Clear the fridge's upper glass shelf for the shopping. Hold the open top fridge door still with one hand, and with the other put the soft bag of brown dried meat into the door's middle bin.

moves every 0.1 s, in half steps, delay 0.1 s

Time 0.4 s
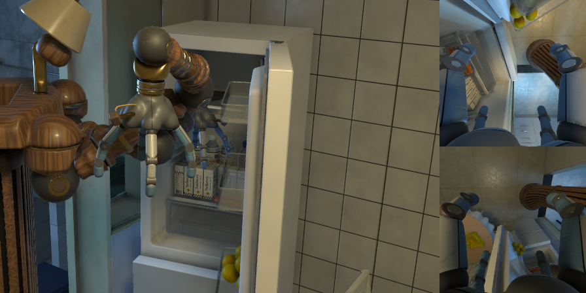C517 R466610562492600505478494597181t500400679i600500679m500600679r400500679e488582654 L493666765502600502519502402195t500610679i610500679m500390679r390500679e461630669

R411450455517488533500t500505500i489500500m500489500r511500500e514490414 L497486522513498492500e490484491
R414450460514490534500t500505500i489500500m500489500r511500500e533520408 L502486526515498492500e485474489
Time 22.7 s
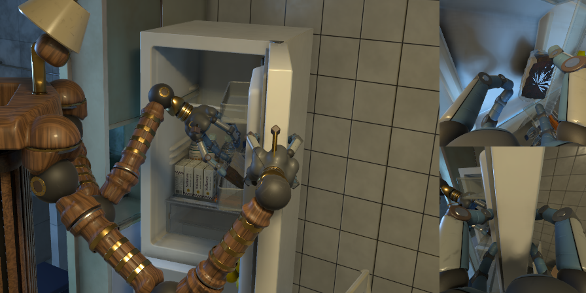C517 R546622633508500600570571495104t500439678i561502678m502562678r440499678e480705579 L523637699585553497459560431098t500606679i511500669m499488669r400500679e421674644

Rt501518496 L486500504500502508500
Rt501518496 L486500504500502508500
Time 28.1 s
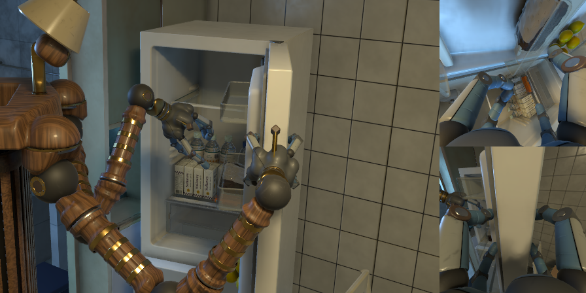C517 R546622633508500600570571495104t500439678i561502678m501562678r440499678e480705579 L498638721571556542502558419098t500605679i511500669m499488669r400500679e416685646

Rt501518496
Rt501518496 L497498503
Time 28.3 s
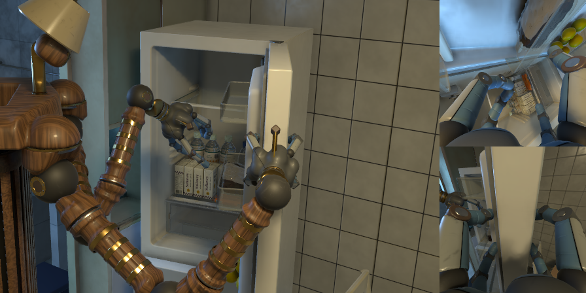C517 R546622633508500600570571495104t500439678i561502678m501562678r440499678e480705579 L498638722571556543504559419098t500605679i511500669m499488669r400500679e416686646

Rt501518496
Rt501509498i481496496m496482496r518506496 L494498506500498500500t500475500i550500511m501452511r522500499
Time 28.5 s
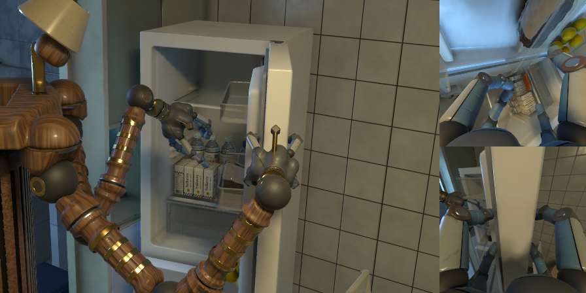C517 R546622633508500600570571495104t500439678i561502678m501562678r440499678e480705579 L498638722571556544504559419098t500605679i511500669m499488669r400500679e416686646

R495498503t500501500i499500500m500499500r501500500 L486500510500494500500t500478500i572500510m501429510r516500500
R496498501t500499500i501500500m500501500r499500500 L481502515500492500500t500491499i565500506m500436507r505500499
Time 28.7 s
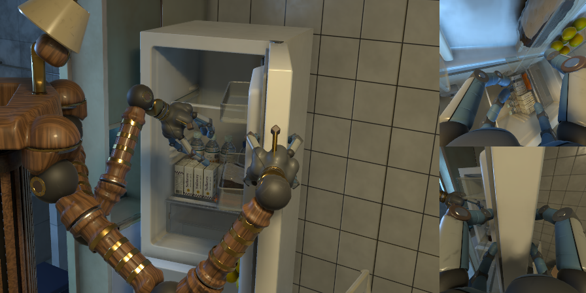C517 R546622633508500600570571495104t500438678i561503678m502562678r440498678e480705579 L498638722570556545505559419106t500590680i536500677m500464677r412500679e416686646

Rt500499500i501500500m499501500r498501500 L478502516500490500500t500504499i539500499m500461499r495500500
R496496499t500498500i501499500m499501500r498501500 L476502517497488501500t500505500
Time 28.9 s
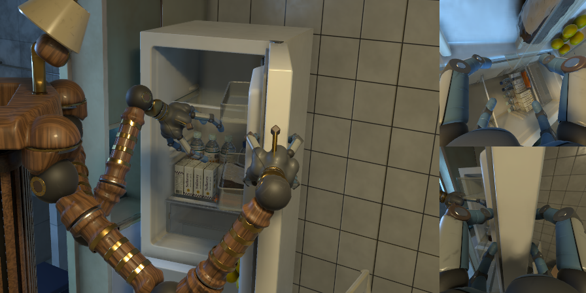C517 R546622633508500600571571495107t500437678i563503679m503564679r439498678e479705579 L496638724569556547507559419146t500586679i579500680m500421680r414500679e415687646

Rt500497500i502499500m499502500r497501500 L475500519497488501500e497498497
R494498498t500491500i509498500m498509500r489502500 L474500521499486502500
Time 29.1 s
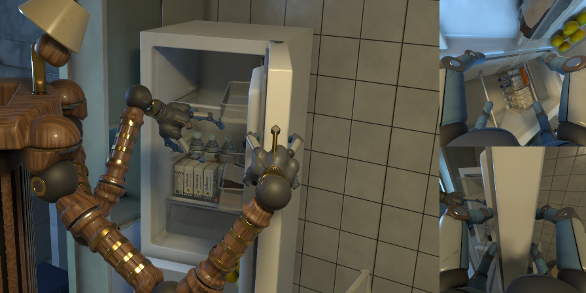C517 R546622633508500600571571495109t500436678i564503679m503564679r437498678e480705579 L493638726566557549511558419158t500590679i588500679m500412679r411500679e415687647

R495498496t500484500i515497500m497515500r482502500 L473502521499486502500
R494498486t500483500i517498500m498517500r482501500 L473502521500486500500
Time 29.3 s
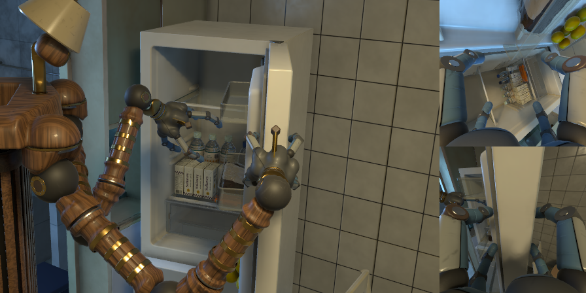C517 R546622632508500600570571495120t500430678i569502679m501569679r431499679e479705579 L491639728563557553515558420159t500590679i589500679m500411679r411500679e415687646

R492498466t500484500i517499500m499517500r483501500 L473502519500486500500
R492498447i512500500m500512500r489500500 L476502517499488502500
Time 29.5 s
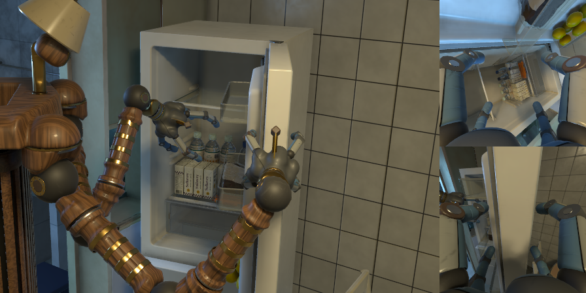C517 R546622629508499600570571495143t500418678i580500679m500580679r419500679e479705578 L488639730560557556519558421160t500590679i589500679m500411679r411500679e415687647

R491498436 L478500516497490501500
R491498434 L481500515497490501500
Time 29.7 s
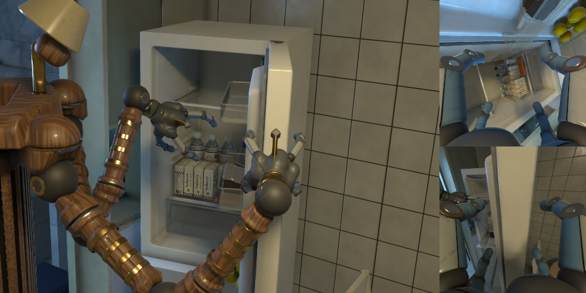C517 R545622621508499600570571495158t500411679i588500679m500589679r411500679e478703574 L485639732557558558522557421160t500590679i589500679m500411679r411500679e415688647

R491498436r499500500 L481500515500490500500
R490498445 L483500514500492500500
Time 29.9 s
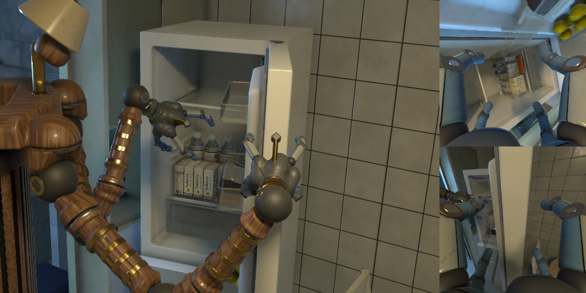C517 R545622615508499600570571495159t500411679i589500679m500589679r411500679e477702573 L484640733555558560524557422160t500590679i589500679m500411679r411500679e416687647

R492496453 L486502512499494502500
R493496470 L488500511499496502500
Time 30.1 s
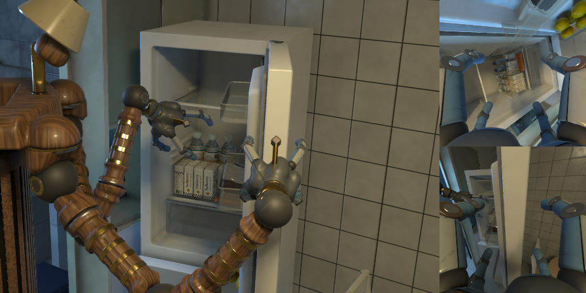C517 R544622608508499600570571495159t500411678i589500679m500590679r411500679e477701570 L482640734554558561526557422160t500590679i589500679m500411679r411500679e416688647

R495498490 L494500506500498500500
hold
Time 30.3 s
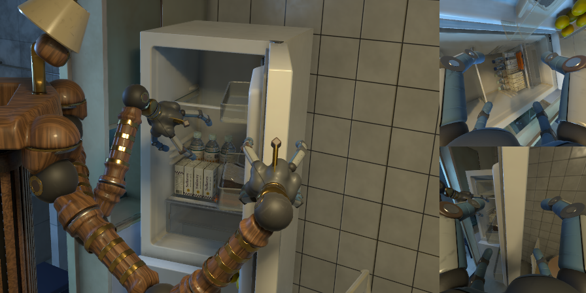C517 R544622605508499600570571495159t500411678i589500679m500590679r411500679e476700568 L482640735553559562527557423160t500590679i589500679m500411679r411500679e416688647

hold
L495498503
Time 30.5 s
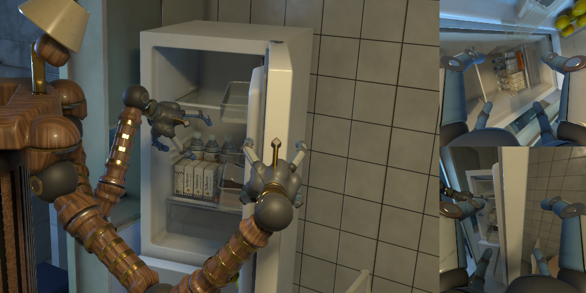C517 R544622606508500600570571495159t500411678i589500679m500590679r411500679e476700568 L482640735552559562527557423160t500590679i589500679m500411679r411500679e416688648

L495498503
hold
hold
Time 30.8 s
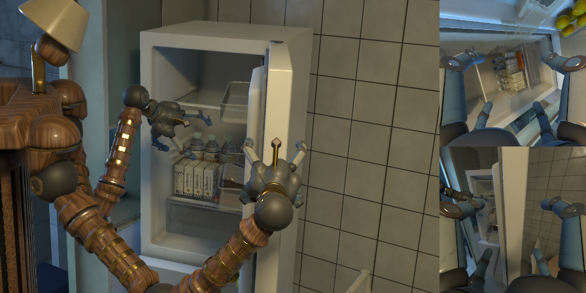C517 R544622606508500600570571495159t500411678i589500679m500590679r411500679e476700568 L482640735553559562527557423160t500590679i589500679m500411679r411500679e416688647

hold
hold
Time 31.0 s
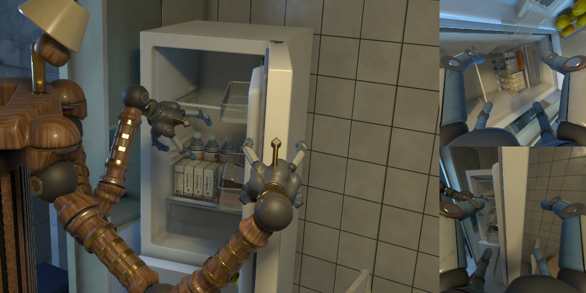C517 R544622606508500600570571495159t500411678i589500679m500590679r411500679e476700568 L482640735553558562527557423160t500590679i589500679m500411679r411500679e416688647

hold
hold
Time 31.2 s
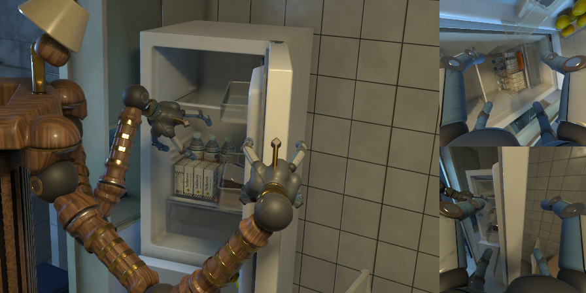C517 R544622606508500600570571495159t500411678i589500679m500590679r411500679e476700568 L482640735553559562527557423160t500590679i589500679m500411679r411500679e416688647

hold
hold
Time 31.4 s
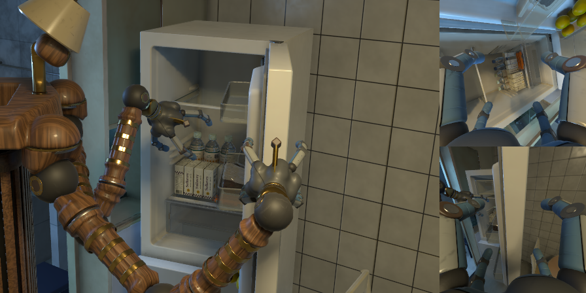C517 R544622606508500600570571495159t500411678i589500679m500590679r411500679e476700568 L482640735553559562527557423160t500590679i589500679m500411679r411500679e416688647

hold
hold
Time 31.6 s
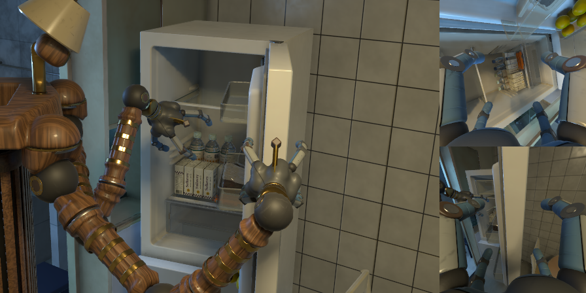C517 R544622606508500600570571495159t500411678i589500679m500590679r411500679e476700568 L482640735553559562527557423160t500590679i589500679m500411679r411500679e416688647

done
